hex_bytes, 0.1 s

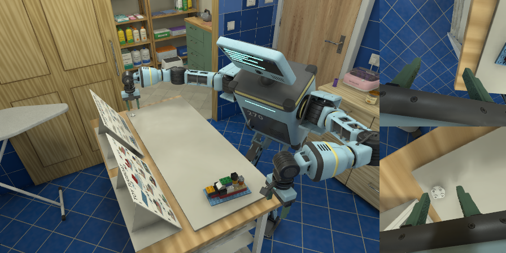R -409 861 1451, 0 100 0, 96 0 26, 51. L 282 819 622, -1 100 0, -33 0 94, 80. Base. Camera 1764, -3 58 82, 100 5 0

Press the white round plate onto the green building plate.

7EF7E38187FF7FF7F289D80080080080080080046A800800800
